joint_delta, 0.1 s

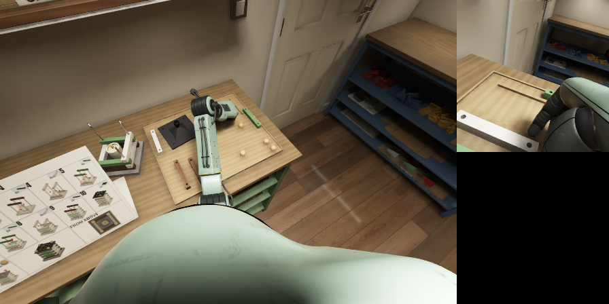R joints 11 25 96 -27 -87 68, 713 -202 33, 37 7 -93, 19 -98 0, 13, tips 20 34 148, 20 79 150, 8 53 90, -14 48 80. Torso joints 582. Base. Camera 97 -23 700, 52 -18 -83, -33 -95 0

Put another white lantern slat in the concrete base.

R500499500500500500499t500501500i500498500m500499500r500500500 B500500500
